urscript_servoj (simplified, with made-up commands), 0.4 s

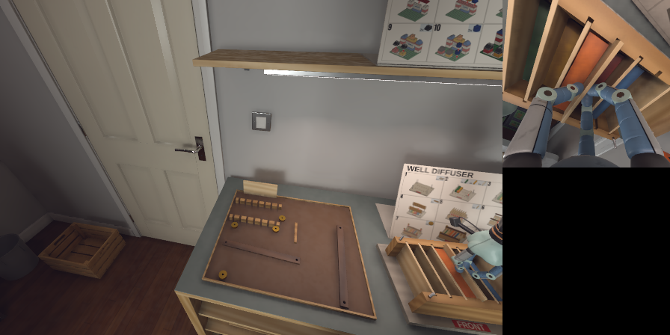R joints 34 40 80 4 56 48, 481 -322 976, -1 2 -100, 11 -99 -2, 3, tips 0 -13 146, 7 5 145, -5 5 146. Torso joints 307. Base. Camera 55 229 1574, 78 18 -60, 22 -98 0
servoj([0.5871, 0.7011, 1.4012, 0.0714, 0.9808, 0.8300])
rq_move(250)
set_thumb([0.000, -0.013, 0.146])
set_index([0.007, 0.005, 0.145])
set_middle([-0.005, 0.005, 0.146])
set_torso([0.307])
set_base([0.000, 0.000, 0.0000])

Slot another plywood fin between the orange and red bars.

servoj([0.5867, 0.7076, 1.4035, 0.0719, 0.9707, 0.8295])
rq_move(254)
set_thumb([0.000, -0.010, 0.145])
set_index([0.004, 0.004, 0.144])
set_middle([-0.003, 0.003, 0.145])
